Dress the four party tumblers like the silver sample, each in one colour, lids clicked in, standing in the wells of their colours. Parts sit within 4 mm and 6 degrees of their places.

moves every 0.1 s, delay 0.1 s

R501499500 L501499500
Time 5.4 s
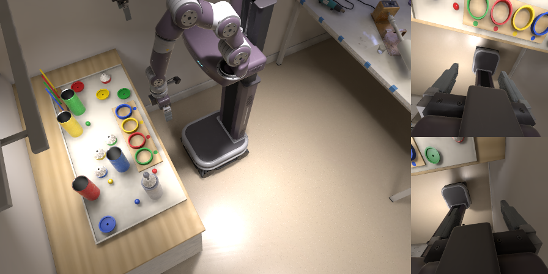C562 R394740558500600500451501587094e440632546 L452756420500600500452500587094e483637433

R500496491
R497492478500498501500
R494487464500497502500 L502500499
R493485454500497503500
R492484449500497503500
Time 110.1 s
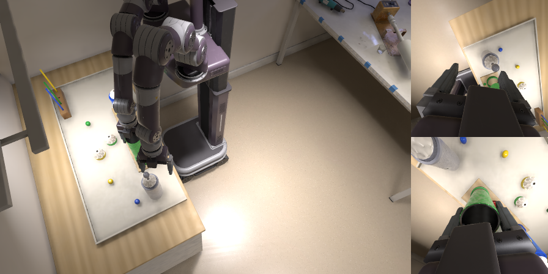C562 R422774389498599485401500513072e430666447 L453747345498598481400500508094e465628387

R500522502
R500513502
R500506502
R500501501
hold
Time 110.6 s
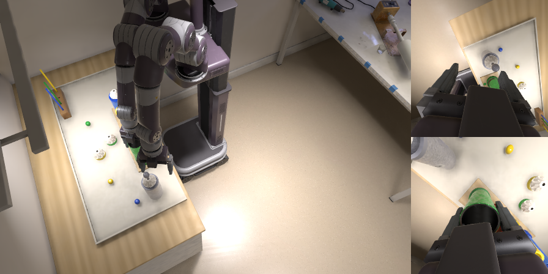C562 R422784389498599484401500514072e429676446 L453747346498598481400500508094e465628387

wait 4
R501499503
R501499504 L500498503
R501498503
hold
hold
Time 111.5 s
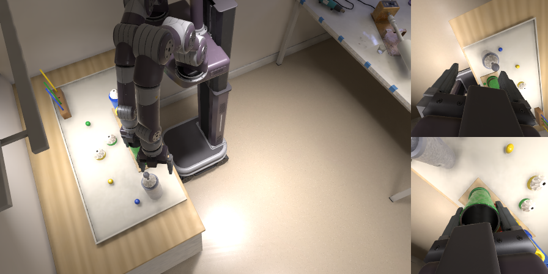C562 R422784390498599484401500514072e429676446 L453746346498598481400500508094e465628387

R502502502
R504507504
R503514504
R501518503
R500516502
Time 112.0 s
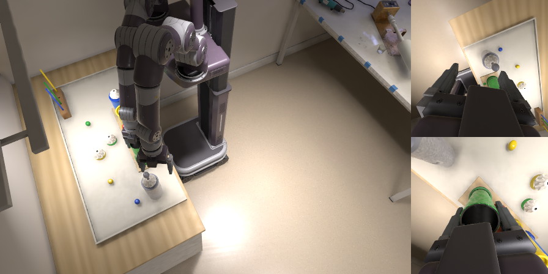C562 R423788390498599484401500514073e430679446 L453746346498598481400500508094e465628387

R500512502
R501506501
R501501501
hold
hold
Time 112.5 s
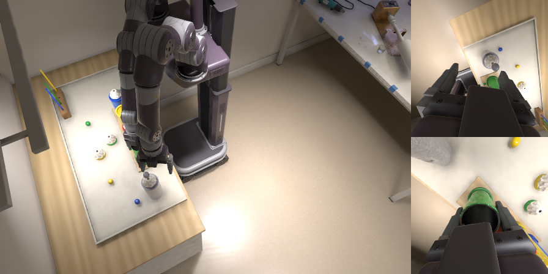C562 R423793390498599484401500514073e430684446 L453746346498598481400500508094e465628387

R500501502500500500511
hold
hold
hold
R501496501
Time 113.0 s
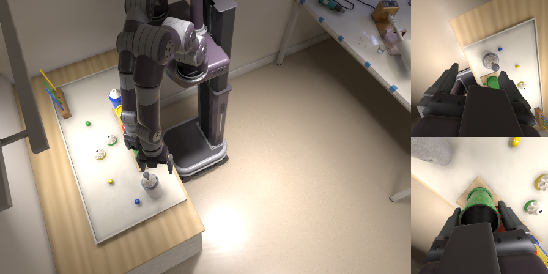C562 R423793390498599485401500514084e430685446 L453747346498598481400500507094e465628387

R501483501
R501468501
R500454501
R498446503
R493443507500502500500
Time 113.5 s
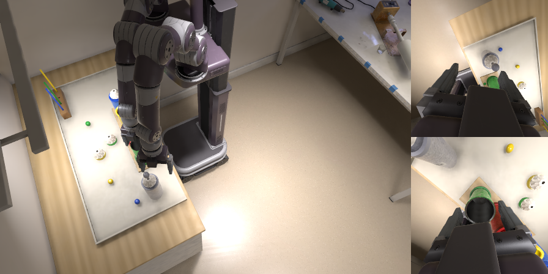C562 R423779390498599484401500513084e430674446 L453747346498598481400500507094e465628387

R487446513500504500500 L499499503500501500500
R479452520501506500500 L489498512500505500500
R472457525501508500500 L478496523500510500500
R466463530500510500500 L468494534501514499500
R463469533500512500500 L464494540502517499500
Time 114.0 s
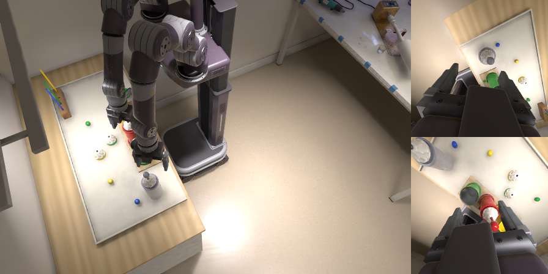C562 R413754398496599484403500523084e426650455 L447746352497598482401500517094e463627390

R461475535501513500500 L463495543502519499500
R460479535501514500500 L464496543502519500500
R458483536501514500500 L466497543502519500500
R457486537500515500460 L468497543502519500500
R456489538500516500460 L470498544502519499500
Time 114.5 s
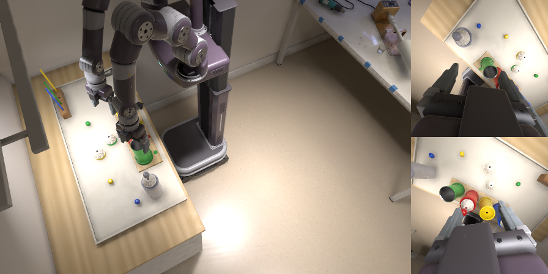C562 R392743415493599485411501545082e416637467 L428743372493599486412501548094e452624401

R456492539500516501462 L470498544502520499500
R456494539501516501500 L472499544502520499500
R456496539501516500500 L473500545502519499500
R456497539500517500500 L475500545502519499500
R456499539500517501500 L475500545502519499500
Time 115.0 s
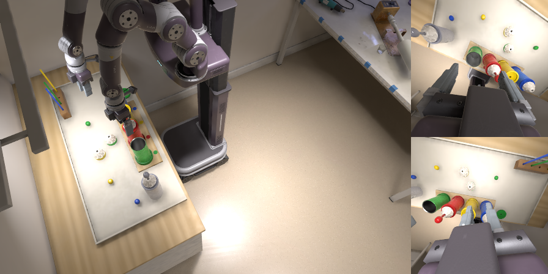C562 R369740434490599487427501568031e405632478 L413743395492599491434502575094e443623413

R457501539501516501500 L476501545502520499500
R456503539501516501500 L477501547501520499500
R456504539500516501500 L479502547501519499500
R456505539500516501500 L480503548502519499500
R457507538500515501500 L480504549502519499500
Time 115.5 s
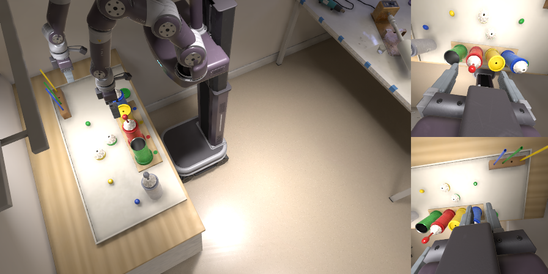C562 R346742453486599491450501586031e394634487 L400744418493600495464502593094e435624427

R458509538500515501500 L481505551502519498500
R458511537500515501500 L482507552501520498500
R459514536501514501500 L484508553501519499500
R463517533501512501500 L485510553501519499500
R469518528500509501500 L486512553502518499500
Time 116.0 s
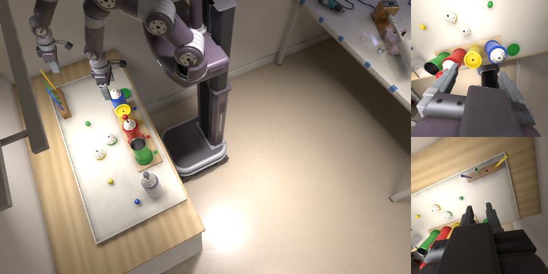C562 R324748472484599495473501596031e381642496 L391748445495600498497502600094e428629442

R480516518500506501500 L488514552501517498500
R490513509 L490517552501516498500
R497511503500502501500 L491521551501516499500
R500509501 L493524549501515499500
L494530545501513499500
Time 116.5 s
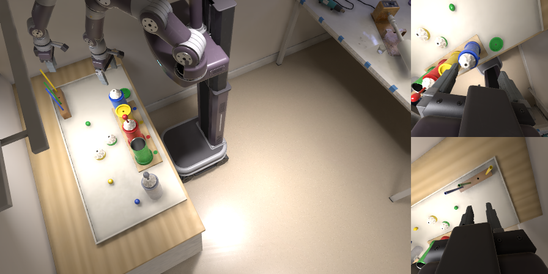C562 R316756478483599496481501598031e374651499 L384757472498600499527502596094e422639459

R501501500 L495536541501512499500
L497543533501509499500
L499548524501507500500
L500552513
L501555505
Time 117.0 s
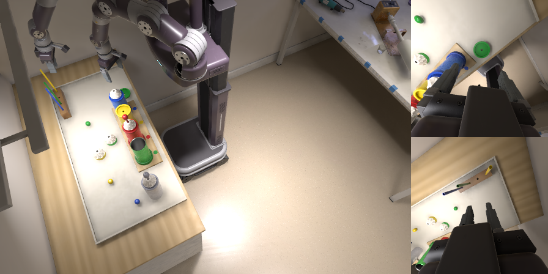C562 R316757479483598496481501598031e373653499 L382778489500600499543501590094e417660472

Re499502500 L501555500e490550504
R502499499 L501554499e492550503
L501546499
L501537499
L501525499
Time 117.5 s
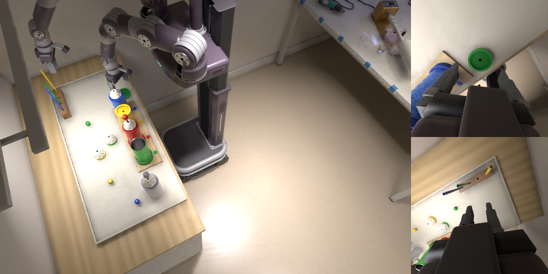C562 R316757478483598496481501598031e374653499 L382804490500600499543500590094e413685475

L502517499
Re495497498 L501508499e500508499
L501503499
hold
hold
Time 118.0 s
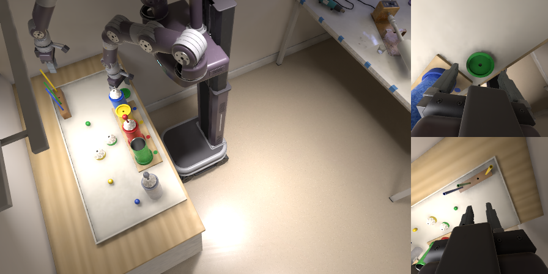C562 R316757478483598496481501598031e373652499 L382811490500600500543500590094e413693475

L501499500
hold
hold
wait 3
R502498498 L502499498
hold
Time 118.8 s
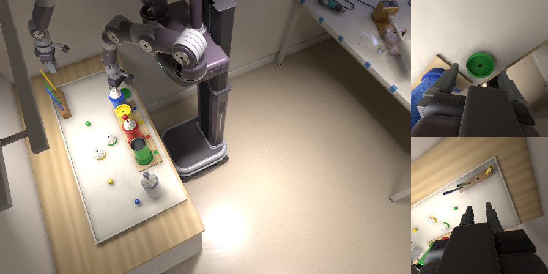C562 R316757478483598496481501598031e373652499 L382811490500600500543500590094e413693475

R502499498 L502499498
R502499499
hold
L501500500
L500505501
L499511503
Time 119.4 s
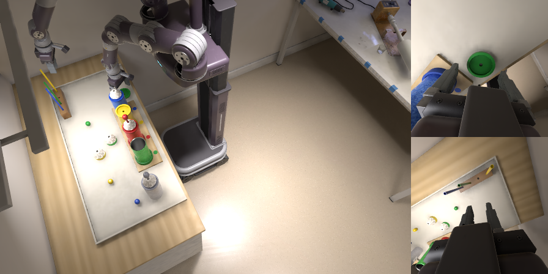C562 R316757478483598496481501598031e373652498 L382811489500600500543500590094e413693475

L500516503
L501519501
L501517500
L501511499
L501505499
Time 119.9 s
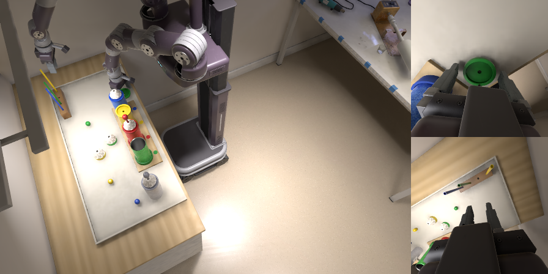C562 R316757478483598496481501598031e373652498 L381820490500600500543500590094e415703474

hold
L502500500
hold
hold
hold
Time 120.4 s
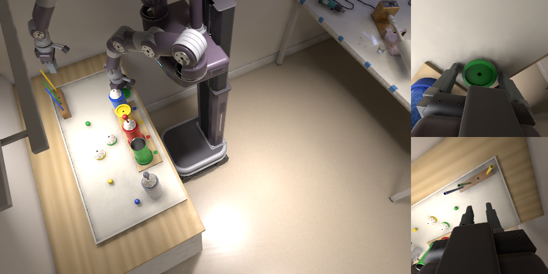C562 R316757478483598496481501598031e373652498 L382821490500600500543500590094e415705474

L501498500500501500460
L501499500500501500460
L501499500500500500460
L501499499500500500490
L501494499500500500490
L501479499500500500490
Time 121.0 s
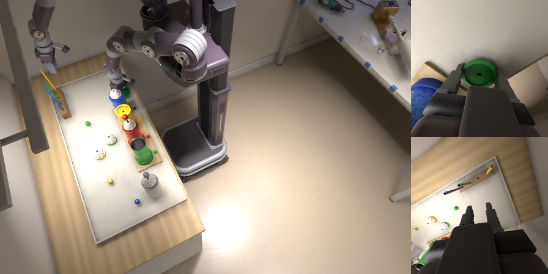C562 R316757478483598496481501598031e373652498 L381821490500600500544500590073e415705474

L501463500
L501451500
L502445500
L501443499
L503443497
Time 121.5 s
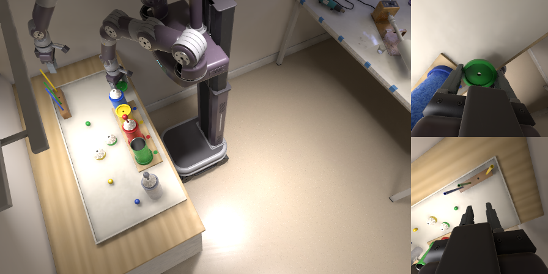C562 R316757478483598496481501598031e373652499 L381802490499600500544500590073e413684475

L505444491
L508447483
L510450475
L513454468
L516458463500499499500
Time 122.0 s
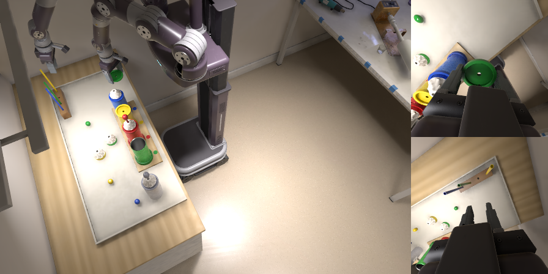C562 R316757478483598496481501598031e373652498 L384775484499600500544500590073e416657470

L517462460
L518466458499498499500
L519468455499497499500
L519471454499497500500
L519474452500496500500
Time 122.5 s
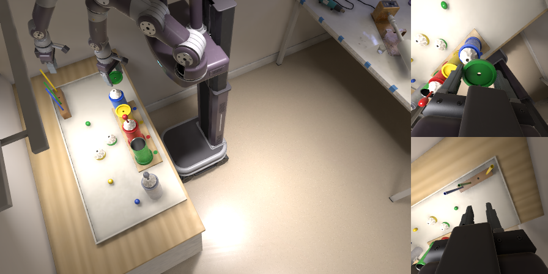C562 R316757478483598496481501598031e373652499 L392756463500600500541500591073e422636456

L520477451499495499500
L521480450499494499500
L521483450499493499500
L522486448499491500500
L522489447499491500500
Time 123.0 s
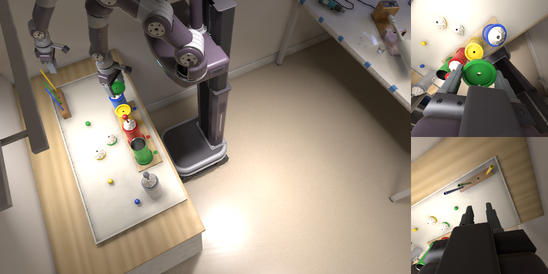C562 R316757478483598496481501598031e373652499 L401745438500600501533499594073e431624439

L522494447499491499500
L522500447499490499500
L521506448499489500500
L521514450499490500500
L520523454499491500500
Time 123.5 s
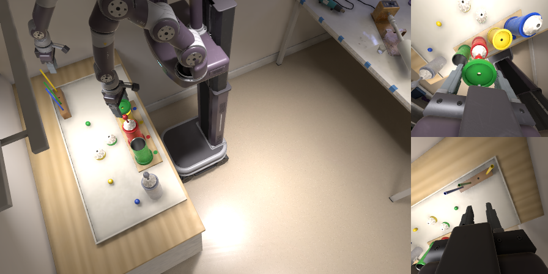C562 R316757478483598496481501598031e373652499 L412743411500600501516499599073e438622421

L517533460499492500500
L513541469499494500500
L509548480499496500500
L506548489
L504541495499499500500
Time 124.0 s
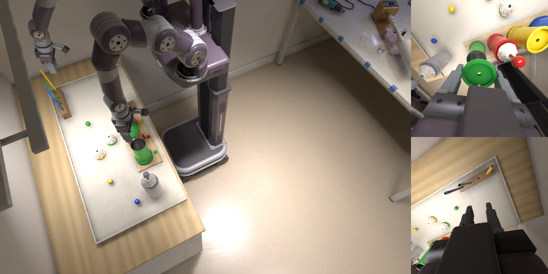C562 R316757478483598496481501598031e373652499 L419761393500600501504499600073e433636402

L502530499
L501519501
L501512501
L501506500
hold
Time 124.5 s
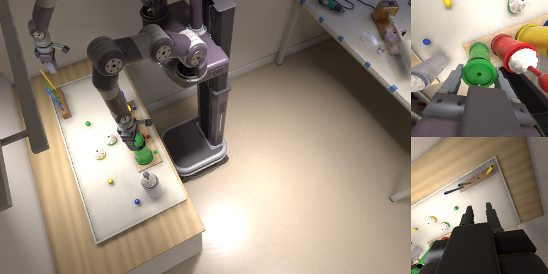C562 R316757478483598496481501598031e373652499 L420776391500600500503500600073e428650397

hold
hold
L501500501
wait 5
L501499501
hold
L501499501
hold
